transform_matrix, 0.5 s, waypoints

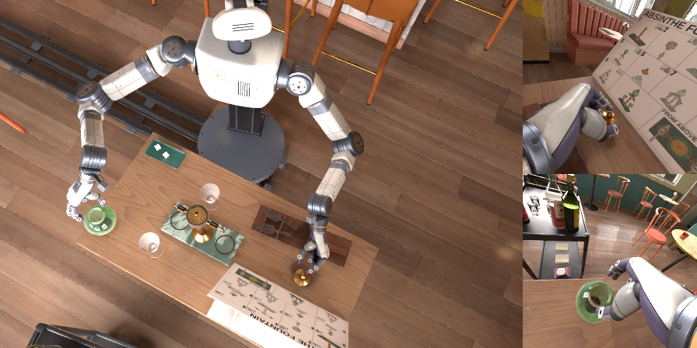R 666 -368 913, 21 21 -95, 72 -69 0, 67, tips 15 6 124, 23 88 126, 6 88 125, -10 41 66, -22 39 59. L 670 378 818, 68 -46 -57, -56 -83 0, 16, tips 15 -25 124, 15 -69 125, 7 -43 74, -10 -40 66, -22 -39 59. Base. Camera 987 220 2407, -36 -4 -93, -21 98 5
right matrix: 0.658 0.724 0.208 0.666 0.691 -0.690 0.215 -0.368 0.299 0.002 -0.954 0.913; gripper: 0.067; thumb: 0.015 0.006 0.124; index: 0.023 0.088 0.126; middle: 0.006 0.088 0.125; ring: -0.010 0.041 0.066; little: -0.022 0.039 0.059
left matrix: 0.478 -0.556 0.680 0.670 -0.315 -0.831 -0.458 0.378 0.820 0.005 -0.573 0.818; gripper: 0.016; thumb: 0.015 -0.025 0.124; index: 0.015 -0.069 0.125; middle: 0.007 -0.043 0.074; ring: -0.010 -0.040 0.066; little: -0.022 -0.039 0.059
base: 0.000 0.000 0.000

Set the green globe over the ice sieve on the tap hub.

right matrix: 0.658 0.724 0.207 0.666 0.691 -0.690 0.215 -0.368 0.298 0.002 -0.954 0.913; index: 0.023 0.087 0.125; ring: -0.010 0.041 0.065; little: -0.021 0.040 0.059
left matrix: 0.483 -0.541 0.688 0.673 -0.307 -0.841 -0.446 0.390 0.820 0.004 -0.572 0.810; little: -0.021 -0.039 0.059
